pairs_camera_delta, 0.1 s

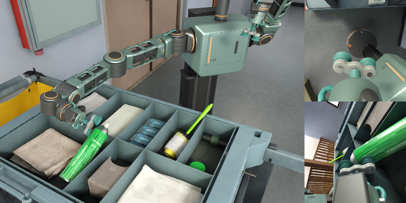R -182 84 848, 86 41 -30, -44 90 -5, 0. L 384 -252 1039, -12 83 54, -68 -47 56, 40. Camera 1665, 0 -84 -54

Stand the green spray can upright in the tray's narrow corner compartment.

R: position x=+1 y=-29 z=-17 rotation rx=-1.5 ry=+1.5 rz=-3.2 | L: position x=+1 y=-1 z=+1 rotation rx=-0.1 ry=+0.0 rz=+0.1
